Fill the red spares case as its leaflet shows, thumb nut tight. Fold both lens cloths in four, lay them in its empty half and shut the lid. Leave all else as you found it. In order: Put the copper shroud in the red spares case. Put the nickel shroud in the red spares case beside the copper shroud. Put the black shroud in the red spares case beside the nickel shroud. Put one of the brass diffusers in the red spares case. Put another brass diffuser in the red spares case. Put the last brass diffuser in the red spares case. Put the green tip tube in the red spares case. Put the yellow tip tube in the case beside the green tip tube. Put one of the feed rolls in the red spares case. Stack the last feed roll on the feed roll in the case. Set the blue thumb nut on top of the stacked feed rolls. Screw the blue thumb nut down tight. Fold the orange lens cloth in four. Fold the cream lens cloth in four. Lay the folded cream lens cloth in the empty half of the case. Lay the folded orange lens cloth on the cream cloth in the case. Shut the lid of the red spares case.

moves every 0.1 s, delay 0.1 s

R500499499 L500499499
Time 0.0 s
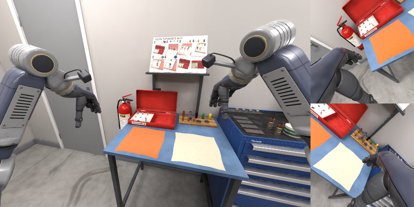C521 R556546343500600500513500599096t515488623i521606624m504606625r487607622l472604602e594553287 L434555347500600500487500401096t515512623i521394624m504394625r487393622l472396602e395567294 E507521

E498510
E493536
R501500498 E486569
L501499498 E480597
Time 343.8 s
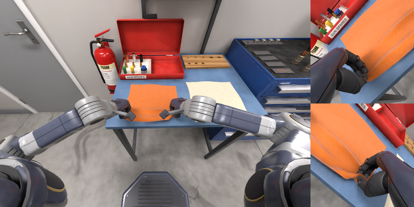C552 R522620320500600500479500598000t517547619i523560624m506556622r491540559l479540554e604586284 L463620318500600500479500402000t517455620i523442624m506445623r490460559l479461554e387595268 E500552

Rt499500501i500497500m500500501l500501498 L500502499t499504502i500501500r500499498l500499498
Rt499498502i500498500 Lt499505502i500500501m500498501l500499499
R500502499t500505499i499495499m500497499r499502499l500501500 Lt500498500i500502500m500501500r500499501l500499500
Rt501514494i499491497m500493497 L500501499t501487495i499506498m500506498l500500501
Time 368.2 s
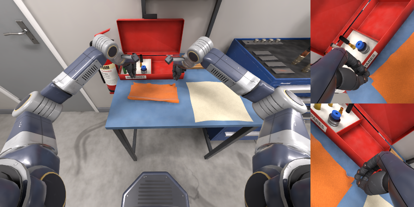C552 R527604370500600499478501598000t515543623i524550625m505550625r490541561l478540555e594573298 L466604375500600500466499406000t514457624i524450625m506448625r490458559l479460553e404577298 E500552

R502499496t501502500i499499500m500499500 L500500498500502500500t501498499
R506498489t500495501i501505501m501507501r500500501l501500501 L501500496500508500500t501505500i500494501m501494500r500500502l501500502e497500498
R510497482500501500500t500484501i500515501m501515501r500499503l501499503 L501500495500513500500t501516501i501484501m501485501r500500502l501502503e497500498
R512497479500502500500t500480501i501518500m500519501l500499504 L501500494500515500500t501521501i500482501m501481501r500500502l501501504e498502498
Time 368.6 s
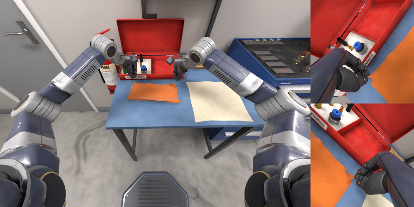C552 R530603366500600499479501598003t515538624i525556626m506557626r490540562l479540556e597573296 L467604374499600500456499410004t515462624i524444626m506442625r490459562l479460556e403577297 E500552

R512497479t500484500i500513500m500515500r500499503l500499503 L501501494500515500500i500485500r500500502l500501503
R512497479500501500500i499509499r500500502 L501501494500515500500t500508500i499491499r500500502
R512497479500501500500 L501501494500515499500r500500502
R512497479500502500500r500501501e513499487 L501501494500514499500
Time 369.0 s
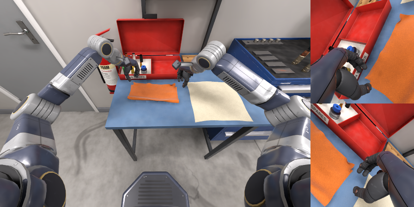C552 R535602357500600500481500598034t515523624i524571625m506571626r490540565l478539559e603575290 L467604372500600500437500422034t515478624i524429625m507428626r490459565l478461559e403579296 E500552

R512497479 L501501494500514500500r500501501
R512496479499501500500 L501501494500515500500r500501501
R511497479499501500500 L502501494500515500500
R512497480 L502501494500515500500
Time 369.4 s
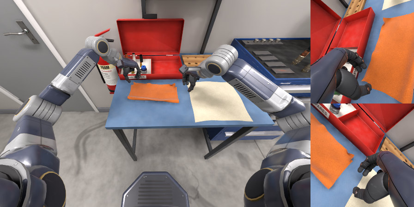C552 R540601349500600499483501599035t515522624i524572625m506572626r490540566l479539559e608575284 L468605370500600500421500438035t515478624i524428625m507428626r490460566l478461559e404580296 E500552

R512497480500501500500 L501501494500515500500
R512496479500502500500 L501501494500515500500
R511496479e510499485 L501501494500515500500e503497503
R511497479500501500500 L501501494500514500500
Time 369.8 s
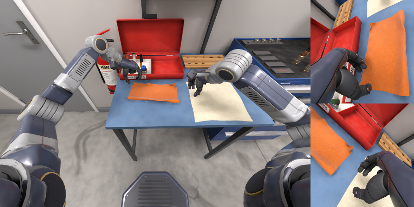C552 R545600341500600500485500599035t515522624i524572625m506572626r490540566l479539559e612577278 L468606368500600500411500455035t515478624i524428625m507428626r490460566l478461559e405580297 E500552

R512497479 L501500494500514500500
R512497479499502500500 L501500494500515500500
R511497480 L501502494500515500500
R510497482 L502506494500513500500
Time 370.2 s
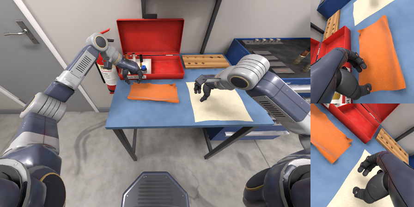C552 R551598331500600499488501599035t515522624i524572625m506572626r490540566l479539559e617578269 L469606365500600500402500479035t515478624i524428625m507428626r490460566l478461559e407579299 E500552

R509496484 L502510494500512500500
R509495485 L502511493500512500500
R509495486e507498485 L502511493500512500500
R509496485 L502511493500512500500
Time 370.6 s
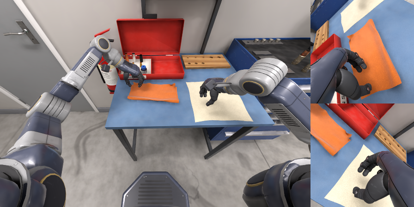C552 R555597325500600499487501599035t515522624i524572625m506572626r490540566l479539559e620578262 L470611363500600500400500497035t515478624i524428625m507428626r490460566l478461559e410581300 E500552

R509496485 L502511494500510500500
R507498487 L502511496500506500500
R506499490 L500510499
R503499494 L499506499
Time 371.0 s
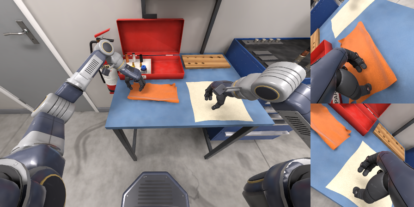C552 R558596320500600499487501599035t515522624i524572625m506572626r490540566l479539559e621579257 L471616361500600500400500507035t515478624i524428625m507428626r490460566l478461559e412582301 E500552

hold
hold
hold
L500500499
L500502499
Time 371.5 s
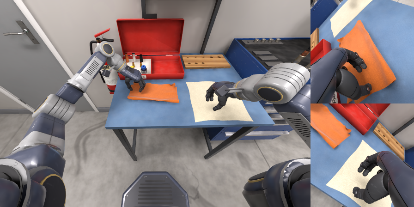C552 R559596319500600499487501599035t515522624i524572625m506572626r490540566l479539559e621579255 L470617361500600500400500507035t515478624i524428625m507428626r490460566l478461559e412583300 E500552

L500505499
L499505499
L499503499
hold
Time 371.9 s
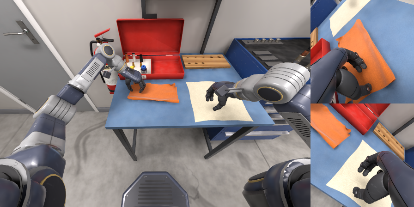C552 R559596319500600499487501599035t515522624i524572625m506572626r490540566l479539559e621579255 L470619361500600500400500507035t515478624i524428625m507428626r490460566l478461559e412584300 E500552

L500502499
L500503499
L499503499
L499503499
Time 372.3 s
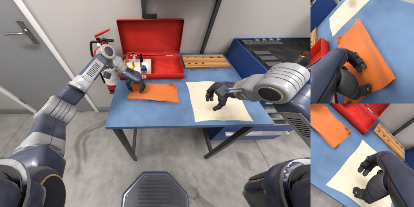C552 R559596320500600499487501599035t515522624i524572625m506572626r490540566l479539559e621579255 L471619362500600500400500507035t515478624i524428625m507428625r490460566l478461559e412585300 E500552

L499504499
hold
L499503499m499499500
Li500500501
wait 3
Lt500499500i500501500m501501500
Lt501489498i500506499m500505499r500500499l501499499
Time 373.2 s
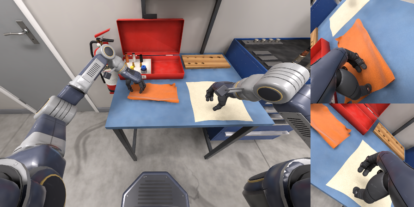C552 R559596320500600499487501599035t515522624i524572625m506572626r490540566l479539559e621579256 L471619362500600500400500507035t515478624i523429626m506428625r490460566l478461559e412585300 E500552

Lt502479495i499511497m500509497r500500497l501500497
Lt502476493i499513497m500511496l501500497
Lt502480493i499512497m500510497r500500497l501500497
Lt501489496i499508498m500507498r500500497l501500497
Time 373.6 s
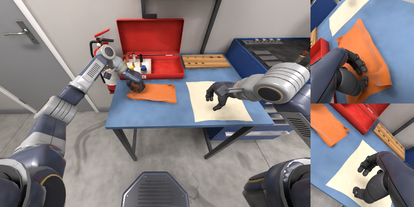C552 R559596320500600499487501599035t515522624i524572625m506572626r490540566l479539559e621579255 L471620362500600500400500507003t517457619i523440623m506438622r490460563l479461557e412585300 E500552

L499502499t500497500i500505499m500504500
Lt499501502i500503501m500501502r500500497l500500498
Lt499503502i500502501m500499502l500500498
Lt499503502m500500501r500499497
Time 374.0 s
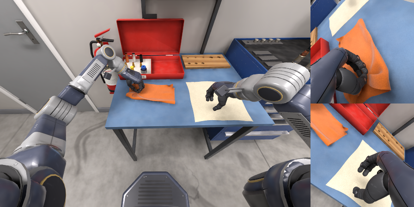C552 R559596320500600499487501599035t515522624i524572625m506572626r490540566l479539559e621579255 L471620362500600500400500507000t516455620i523444623m506443622r490460560l479461554e412585300 E500552

R499500499 Lt500503502m500500501l500499498
Lt500503502i500500501m500500501
Lt500498500i500502500m500502500r499499499
Lt501488495i499506498m500506497r499498500l500499500
Lt502482492i499510497m499510496r500498500
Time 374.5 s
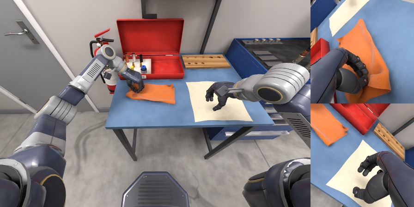C552 R559596320500600499487501599035t515522624i524572625m506572626r490540566l479539559e621579255 L471620362500600500400500507000t516457621i523445623m506443623r490459557l479460552e412585300 E500552

L498502499i499509497r500499499l500499500
Lr500499499
Lt503485493i498509496m500506497l500499499
Li498510497
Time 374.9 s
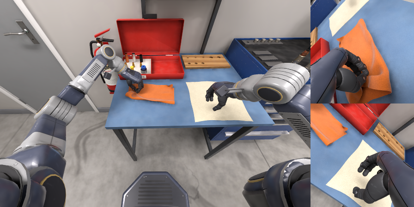C552 R559596319500600499487501599035t515522624i524572625m506572626r490540566l479539559e621579255 L471620362500600500400500507000t515451620i523447624m505449621r490457556l478458551e412585300 E500552

Lm500505498r500500499
Li498511496
Lt502485493m500506497
Lm500506497
Li497511496
L499499499500500500500
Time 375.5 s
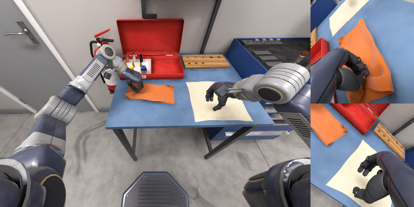C552 R559596319500600499487501599035t515522624i524572625m506572626r490540566l479539559e621579255 L471620362500600500400500507000t516451620i524448624m505450622r490457556l478458551e412585300 E500552

L500497499
L501496499t502484492i496511495m500506497
L502493498
L503490498t499510504i499499500m501494503r500501502l501501502
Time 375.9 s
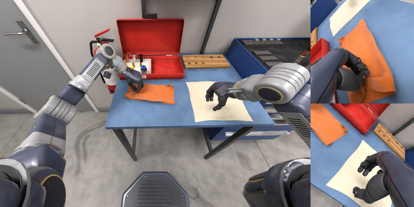C552 R559596319500600499487501599035t515522624i524572625m506572626r490540566l479539559e621579255 L471619362500600500400500507000t516451620i524447625m505450622r490457556l478458551e412585300 E500552

L503491499t500506504i500503500m501498503r500503510l501503509
Lm501499503
Li500503500m501500501r500501507
Lt501491497i498506498m500504498r500499501l500500501
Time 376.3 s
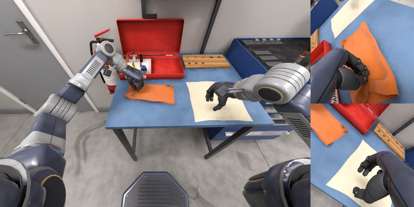C552 R559596319500600499487501599035t515522624i524572625m506572626r490540566l479539559e621579255 L472616361500600500400500507000t516456624i524448626m506448625r490460565l479461559e413583301 E500552

L499500499t500493497i498504498m500502498l500500499
L497501499500500499500t500508501i500492501m500490501l500500499
L496501499500500498500t499526502i501477501m500475502r500500501l500500501
L496502500500500498500t500532501i502473500m500471501
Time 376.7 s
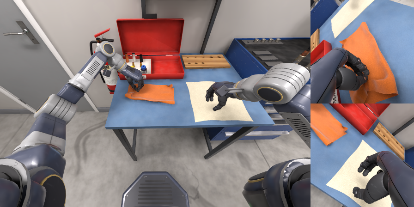C552 R559596319500600499487501599035t515522624i524572625m506572626r490540566l479539559e621579255 L471616362501600500400501507000t516458624i524444626m506443625r490459565l479461559e412584301 E500552

L496502500500501498500t500526500i499480499
L496502499500501498500t500514499i499489499
L495501499500500498500
L495500499
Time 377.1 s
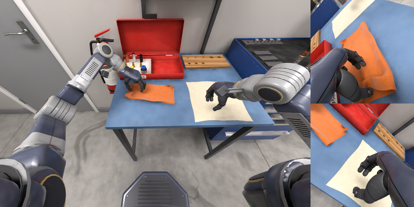C552 R559596319500600499487501599035t515522624i524572625m506572626r490540566l479539559e621579255 L470617362504600500400504508054t515488624i524419626m506418626r490459566l478461560e412585300 E500552

L496500499m500499500
L497500500
L496500500
L496499499
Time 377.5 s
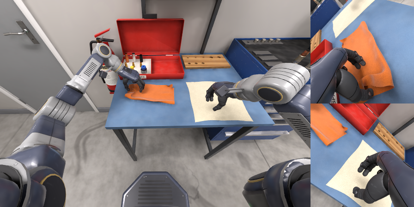C552 R559596319500600499487501599035t515522624i524572625m506572626r490540566l479539559e621579255 L468618362505600500400505508057t515489624i524417626m506417626r490459566l478461560e411585299 E500552

L496499499
L496499499
L496499499
L496500499
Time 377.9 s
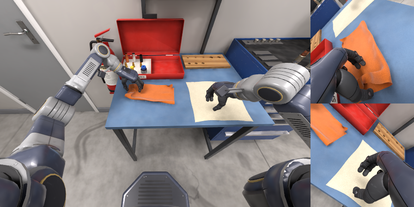C552 R559596319500600499487501599035t515522624i524572625m506572626r490540566l479539559e621579255 L467618362505600500400504508057t515489624i524417626m506417626r490459566l478461560e411585299 E500552

L496500500
L496500500
L496499499
L496499499
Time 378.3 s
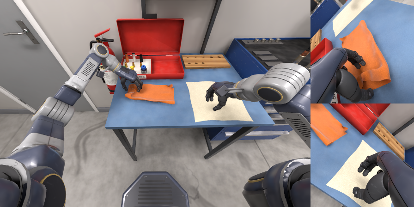C552 R559596319500600499487501599035t515522624i524572625m506572626r490540566l479539559e621579255 L465618362504600500400504508057t515489624i524417626m506417626r490459566l478461560e410585299 E500552

L496500499
L496500499
L497500499
hold
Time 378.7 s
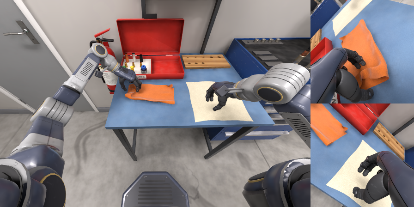C552 R559596319500600499487501599035t515522624i524572625m506572626r490540566l479539559e621579255 L464618362504600500400504508057t515489624i524417626m506417626r490459566l478461560e410585298 E500552

L499499499
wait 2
L500501499
L500504499
L500506499
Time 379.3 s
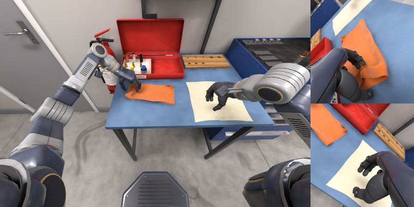C552 R559596319500600499487501599035t515522624i524572625m506572626r490540566l479539559e621579255 L463619362504600500400504508057t515489624i524417626m506417626r490459566l478461560e410585298 E500552

L500507499
L500506499
hold
L499505499
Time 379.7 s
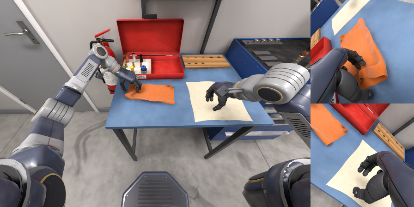C552 R559596320500600499487501599035t515522624i524572625m506572626r490540566l479539559e621579256 L464619363504600500400504508058t515490624i524417626m506417626r490459566l478461560e410586299 E500552

L499504499
L499503499t500498501
hold
L499502499
hold
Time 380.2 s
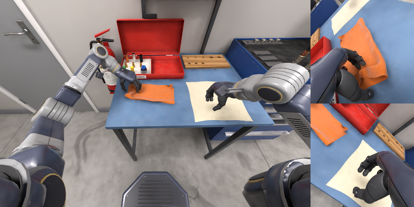C552 R559596320500600499487501599035t515522624i524572625m506572626r490540566l479539559e621579255 L464619363504600500400504508057t515490625i524417626m506417626r490459566l478461560e410586299 E500552

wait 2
Lt500500499m500501500
Lt500494499i499503499m500504499r500500499l501500499
Lt501483498i499509499m500509498r500500497l501500497
Lt502472495i499514498m500514497
Lt501476496r500500497l501500497
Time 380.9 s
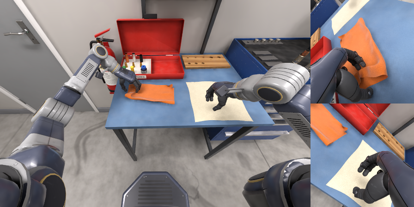C552 R559596320500600499487501599035t515522624i524572625m506572626r490540566l479539559e621579255 L463619363504600500400504508044t515482624i523423625m506424624r490459564l479461558e410586299 E500552

Lt499511502i501494501m500494502r500500502l500500502
L499500499i501489502r500500502l500500502
Lt499522503i501488502m500491502
Lt499517501i500497500r500500501l500500501
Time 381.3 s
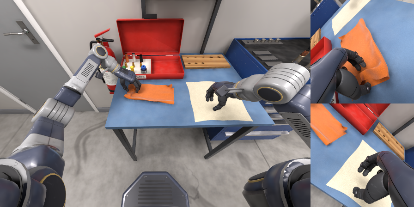C552 R559596320500600499487501599035t515522624i524572625m506572626r490540566l479539559e621579255 L464619363505600500400504508043t515479624i524421626m506422625r490460565l479461559e410586299 E500552

Lt500513500
Lt500510500
Li500501500
Lt501499500m500501500
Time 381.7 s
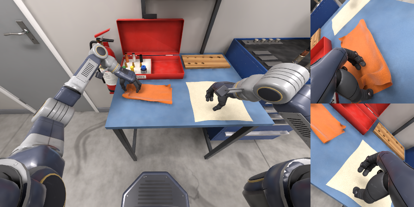C552 R559596320500600499487501599035t515522624i524572625m506572626r490540566l479539559e621579255 L464619363504600500400504508055t514490624i524420625m506420625r490460566l479461559e410586299 E500552

Lt501487499i500505499m500505499r500500499l500500499
Lt501494500i500503500m500503500r500500501l500500501
L499503499t501494500
Lt501493500i500504500m500503500r499500500l501500500
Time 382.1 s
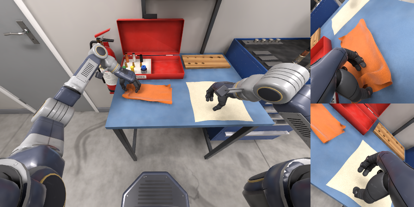C552 R559596320500600499487501599035t515522624i524572625m506572626r490540566l479539559e621579255 L463619363504600500400504508047t514485624i524423625m506423625r490460566l479461560e410586299 E500552

Lt502484498i499508499m500508498r500500497l501500497
Lt502480497i499510499m500510498
Lt502478495i499511498m500511497r500500497l501500497
Lt501489498m500507499r500500497l501500497
